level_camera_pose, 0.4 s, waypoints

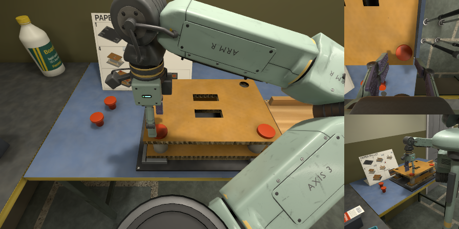R -48 335 276, -1 100 0, -1 0 -100, 64. Base. Head 0 49. Camera 496, 0 75 66, 100 0 0
R488584319499600500499500400064 B500500500 E500500

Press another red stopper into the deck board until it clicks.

R463583332499600500499500400064
